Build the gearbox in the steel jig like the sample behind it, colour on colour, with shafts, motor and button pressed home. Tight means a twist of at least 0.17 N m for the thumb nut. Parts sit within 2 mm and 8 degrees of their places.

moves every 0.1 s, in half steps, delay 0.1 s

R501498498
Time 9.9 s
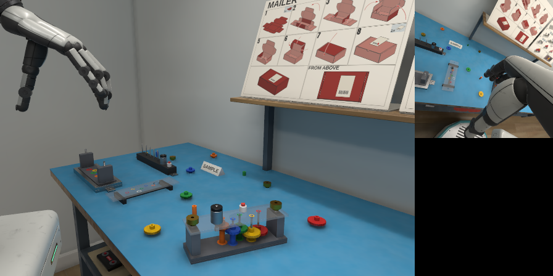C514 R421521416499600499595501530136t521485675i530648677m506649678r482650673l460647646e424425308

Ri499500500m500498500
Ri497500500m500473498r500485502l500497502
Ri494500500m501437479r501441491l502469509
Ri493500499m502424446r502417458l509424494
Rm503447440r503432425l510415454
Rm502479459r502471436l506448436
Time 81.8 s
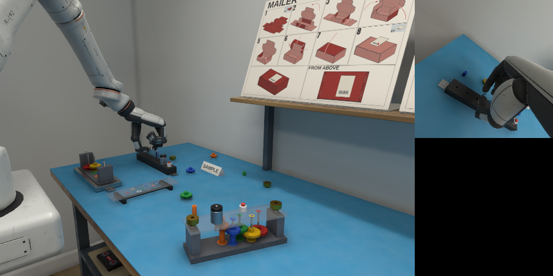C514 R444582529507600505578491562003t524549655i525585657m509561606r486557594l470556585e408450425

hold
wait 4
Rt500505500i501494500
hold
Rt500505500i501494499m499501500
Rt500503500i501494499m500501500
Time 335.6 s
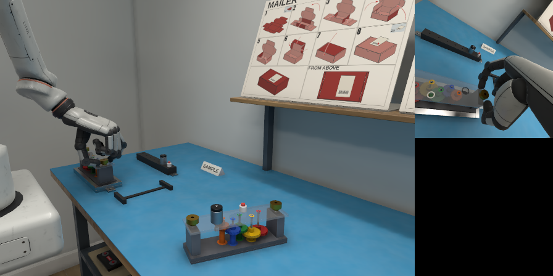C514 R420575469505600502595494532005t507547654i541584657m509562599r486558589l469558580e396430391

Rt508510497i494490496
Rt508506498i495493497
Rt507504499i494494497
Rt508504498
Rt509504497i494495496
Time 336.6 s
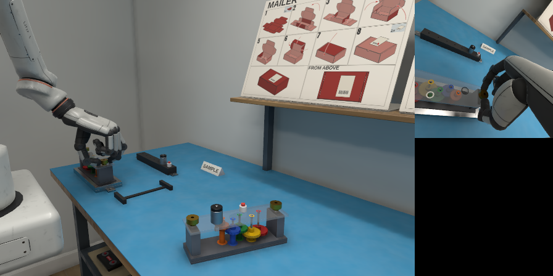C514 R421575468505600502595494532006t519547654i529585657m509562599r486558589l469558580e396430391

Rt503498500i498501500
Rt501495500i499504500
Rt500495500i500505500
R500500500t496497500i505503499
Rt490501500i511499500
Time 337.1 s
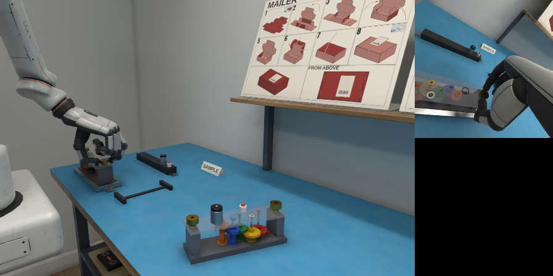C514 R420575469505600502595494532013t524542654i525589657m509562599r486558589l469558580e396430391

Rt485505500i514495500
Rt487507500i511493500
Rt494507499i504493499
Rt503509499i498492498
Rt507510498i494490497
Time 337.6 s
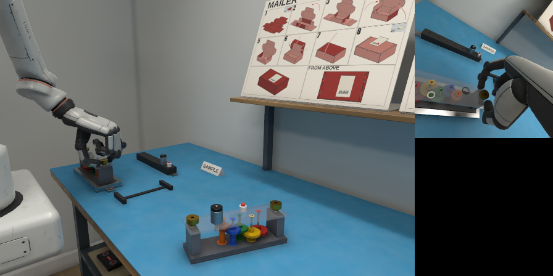C514 R420575469505600502595494532004t507548654i541583656m509562599r486558589l469558580e396430391

Rt508507499
Ri495494497
Rt508504498i495495497
Rt508504497i494495496
Rt510504497i494495496
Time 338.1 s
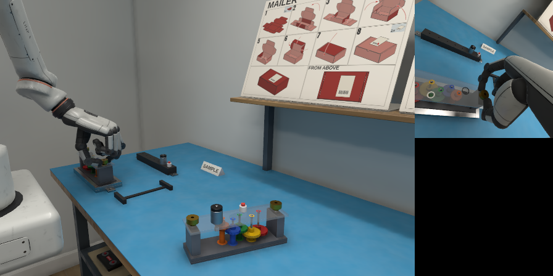C514 R421575469505600502595494532000t511551654i538580657m509562599r486558589l469558580e396430391

Rt510505497i494495496
Rt510506497i494495496
Rt509507497i494494496
Rt508507497
Rt503498500i497501500
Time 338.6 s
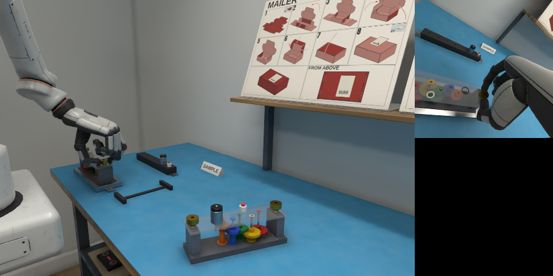C514 R421575469505600502595494532006t521547654i528585657m509562599r486558589l469558580e396430391

Rt502496500i499504500
Rt501494500i500505500
Rt498496500i503504500
Rt492499500i508500500
Rt486504500i513496500
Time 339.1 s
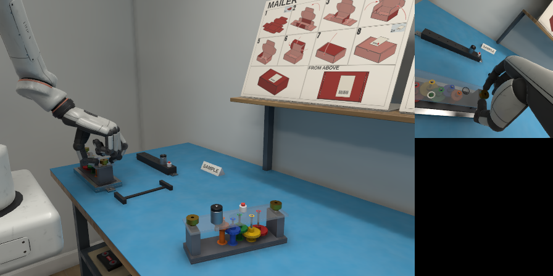C514 R420575469505600502595494532014t524541654i526590657m509562599r486558589l469558580e396430391

Rt486507500i513493500
Rt491508500i507494500
Rt499508499i500493498
Rt505509498i495491497
Rt507509498i494490497
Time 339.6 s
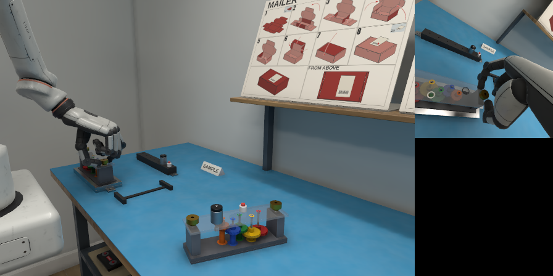C514 R420575469505600502595494532001t507549654i541582656m509562599r486558589l469558580e396430391

Rt507505499i495494498
Rt508504498
Rt508504498i495495497
Rt509504497i494496496
Rt510504497i494496496
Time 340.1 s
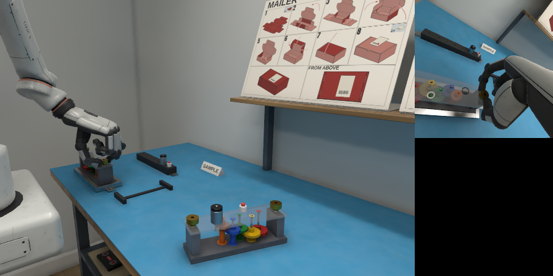C514 R421575469505600502595494532000t512550654i537580657m509562599r486558589l469558580e396430391

Rt511505497i494495496
Rt510506497i495494496
Rt509507497i496493497
Rt508508497i498493497
Rt503497500i498502500
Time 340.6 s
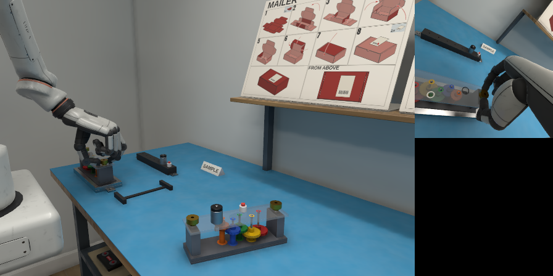C514 R421575469505600502595494532006t521546654i527585657m509562599r486558589l469558580e396430391

Rt501495500i499505500
Rt499495500i501505500
Rt494498500i506503500
Rt488502500i511498500
Rt485506500i514494500
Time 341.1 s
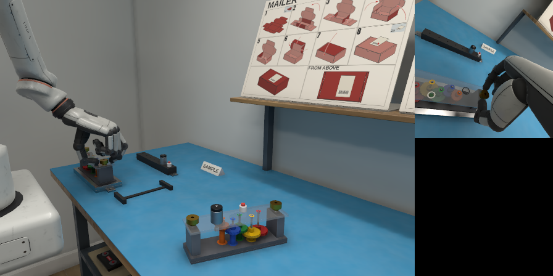C514 R420575469505600502595494532014t522541654i528590657m509562599r486558589l469558580e396430391

Rt489507500i510493500
Rt496507500i503493499
Rt504509499i497492498
Rt507510498i494490497
Rt508506498i495493497
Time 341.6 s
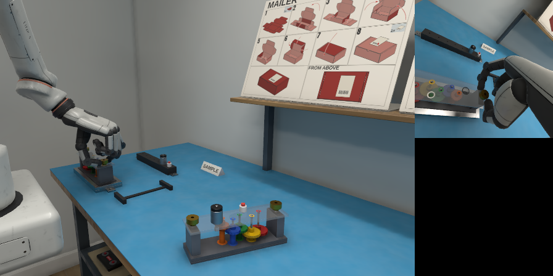C514 R420575469505600502595494532000t509551654i540580656m509562599r486558589l469558580e396430391

hold
Rt508504498i495495497
Rt509504497i494496496
Rt510504497i493496496
Rt510505497i493495496
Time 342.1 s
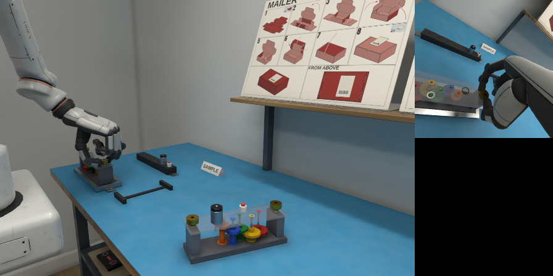C514 R421575469505600502595494532000t513550654i536581657m509562599r486558589l469558580e396430391

Rt510506497i494494496
Rt510507497i495494496
Rt509508496
Rt504499500i498501500
Rt501496500i499504500
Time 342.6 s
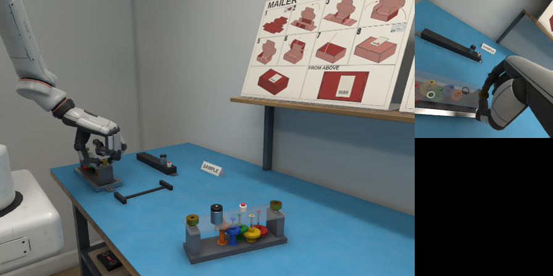C514 R420575469505600502595494532007t523546654i526585657m509562599r486558589l469558580e396430391

Rt500495500i500505500
Rt496496500i503503500
Rt490500500i509500500
Rt486505500i514496500
Rt486507500i512494500
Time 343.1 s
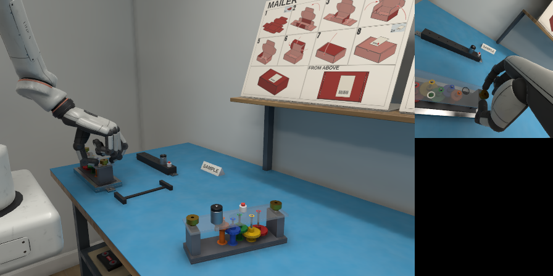C514 R420575469505600502595494532014t519541654i529590657m509562599r486558589l469558580e396430391

Rt493507499i506493499
Rt501508499i499492498
Rt507510498i495490497
Rt507509498i494491497
Rt507505499i495494497
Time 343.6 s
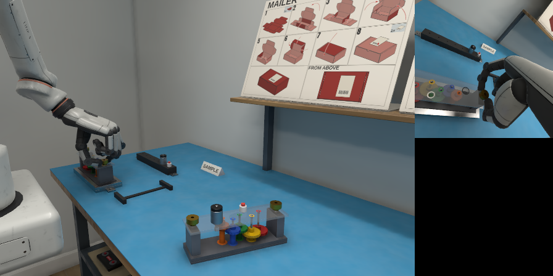C514 R421575469505600502595494532000t509552653i539579656m509562599r486558589l469558580e396430391

Rt507504499i495495497
Rt509504498i495495497
Rt510504497i495496496
Rt511504497i494495496
Rt511505497i494495496
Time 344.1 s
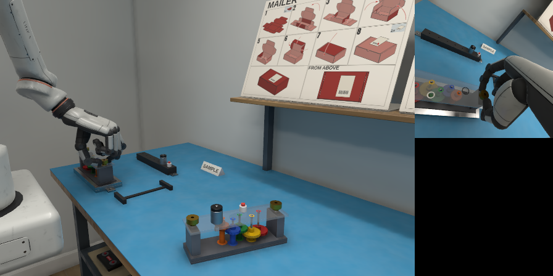C514 R421575469505600502595494532001t513549654i535582657m509562599r486558589l469558580e396430391

Rt510506497i494494496
Rt509507496i496493496
Rt507508497
Rt503505498i500496498
Rt501498499i500502499
